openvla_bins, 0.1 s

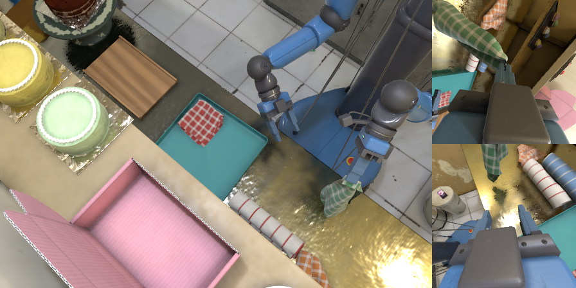R 224 -36 1167, 42 87 26, -85 47 -23, 60. L 342 83 919, -33 86 40, -19 35 -92, 3. Base. Camera 2078, -5 -33 -94

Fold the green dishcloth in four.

128 128 128 128 128 128 163 128 128 128 128 128 128 10 128 128 128
